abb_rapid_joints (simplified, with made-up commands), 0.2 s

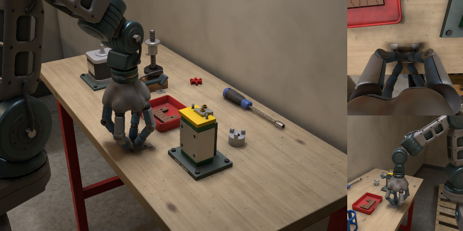R joints -18 -6 8 128 0 44 159, 492 165 841, 0 0 -100, -72 -70 0, 26, tips 0 -23 158, 22 0 157, 0 22 157, -22 0 157. Torso joints 519. Camera 147 -634 1396, 44 75 -50, 86 -51 -1
MoveAbsJ [-17.5,-5.5,8.1,128.2,0.2,43.7,158.7], v10, fine, tool0;
g_MoveTo 26.2;
Set_thumb [0.0,-22.9,157.7];
Set_index [22.2,0.0,157.4];
Set_middle [0.0,22.3,157.1];
Set_ring [-22.3,0.0,157.2];
Set_torso [518.7];

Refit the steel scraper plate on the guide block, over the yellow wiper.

g_MoveTo 20.8;
Set_thumb [0.0,-16.9,157.7];
Set_index [17.2,0.0,157.4];
Set_middle [0.0,18.3,157.1];
Set_ring [-18.3,0.0,157.2];
